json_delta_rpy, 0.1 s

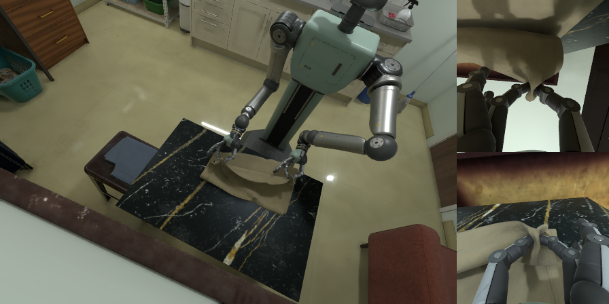R 607 -185 805, 96 10 -26, 10 -99 0, 1, tips 0 -6 143, 23 78 145, 0 13 144, -23 78 145. L 504 147 832, 96 9 -26, -10 100 0, 0, tips 0 9 143, 23 -78 145, 0 -8 146, -23 -77 145. Base. Camera 1077 -34 1709, -50 -14 -85, -50 85 15

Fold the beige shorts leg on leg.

{"right": {"position": {"x": -3.0, "y": -0.5, "z": -1.9}, "rotation": {"roll": 0.0, "pitch": -0.6, "yaw": 0.0}}, "left": {"position": {"x": -5.0, "y": -0.8, "z": -3.4}, "rotation": {"roll": 0.0, "pitch": -0.3, "yaw": 0.0}}}
